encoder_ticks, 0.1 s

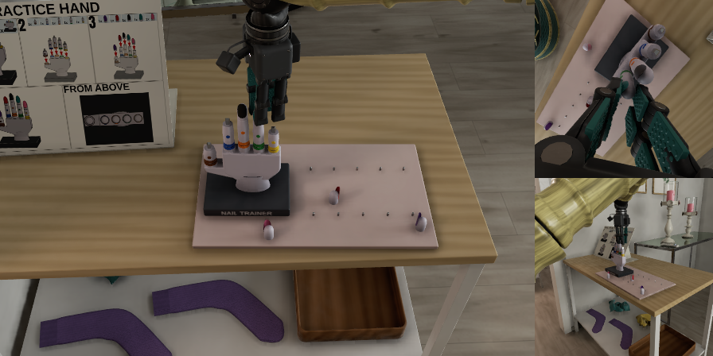R joints 127 22 52 84 -52 -75 -39, 828 -75 221, 1 1 -100, 100 -10 1, 17. Torso joints 483. Camera 156 228 869, 61 -27 -74, -42 -91 -1
3496,2299,2640,3005,1453,1197,1601,17,483

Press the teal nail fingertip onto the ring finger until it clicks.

3499,2296,2637,3005,1453,1194,1602,27,482
